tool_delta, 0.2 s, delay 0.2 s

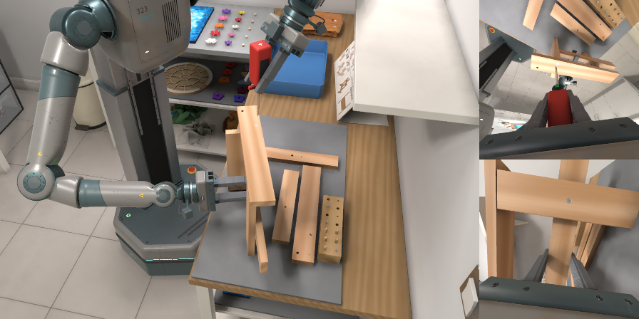R 37 887 773, 100 0 10, 0 100 0, 50. L 34 610 887, -50 82 -26, 47 1 -88, 42. Base. Camera 1818, -1 71 71, 100 1 0

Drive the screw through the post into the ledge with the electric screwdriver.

R499500499500500500490 L569437444494497490489 B500500500
